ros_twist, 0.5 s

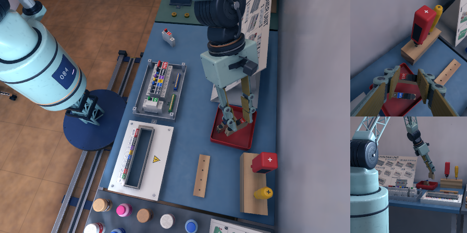R 926 -170 175, 32 -39 -87, -77 -64 0, 44. Camera 838 -455 794, -17 38 -91, 97 20 -10

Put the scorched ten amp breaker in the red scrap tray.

twist: {linear: {x: 0.001, y: 0.015, z: -0.150}, angular: {x: 0.00, y: 0.00, z: 0.01}}
gripper: {position: 0.035}
